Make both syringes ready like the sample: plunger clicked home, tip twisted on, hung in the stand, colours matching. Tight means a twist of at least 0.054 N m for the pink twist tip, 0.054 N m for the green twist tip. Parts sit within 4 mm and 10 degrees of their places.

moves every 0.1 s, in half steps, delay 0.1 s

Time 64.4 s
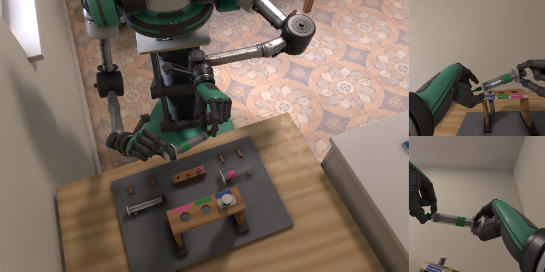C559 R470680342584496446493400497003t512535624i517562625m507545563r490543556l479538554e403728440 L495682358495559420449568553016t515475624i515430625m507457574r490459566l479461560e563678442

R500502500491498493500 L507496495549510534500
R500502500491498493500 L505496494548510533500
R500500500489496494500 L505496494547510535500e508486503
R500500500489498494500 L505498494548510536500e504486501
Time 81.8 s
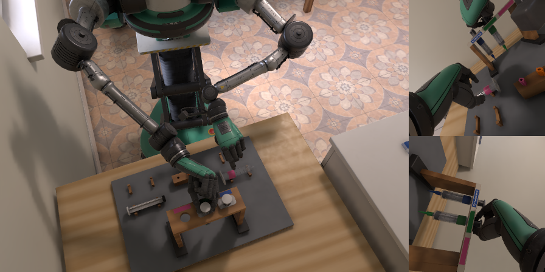C559 R491708316504537407598482497002t512536623i517562625m507545563r490543556l479538554e406651405 L511732360524588459471547583022t515479625i515428625m506456574r490459566l478461559e564687446

Rt503511497i501489497
Rt501500500i500499500
Rt500499500i500501500
Rt500498500i500501500
Rt500497500i500500499
Rt501495500i500501499
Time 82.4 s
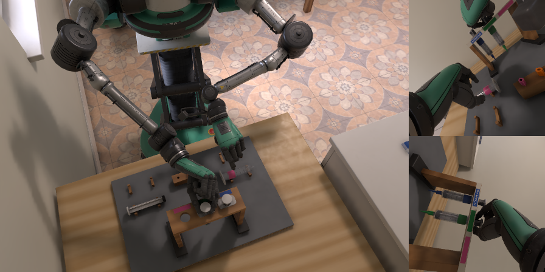C559 R491708315504537407598483497004t511537623i517566625m507545563r490543556l479538554e406651405 L510732360524588459471547583022t515479625i515428625m506456574r490459566l478461559e564687446

Rt503486501i500506500m500499504r500499502l500500502
Rt504483502i499508501m500499506r500497504l500500503
Rt506483502i499508501m500500506r500498506
Rt507488501i499502500m500500506r500499503
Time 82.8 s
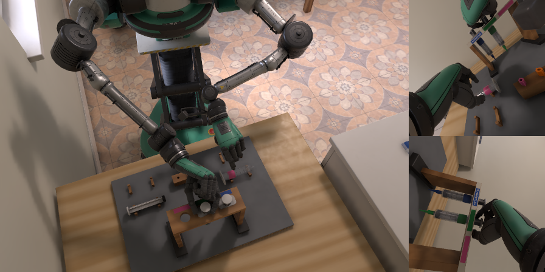C559 R491708315504537407598483497019t511524624i516573625m507544568r490541559l479538556e406651406 L510732360524588459471547583022t515479625i515428625m506456574r490459566l478461559e564687446

R502502507t507491501i499498500m500500505r500500502l500500501
R500502516t508493501i500496500m500499504r500500502l500500501 L500500500
R496502527502500497500t509495501i500497500l500500501
R486500537508502493500t509498501r500500502l500501501
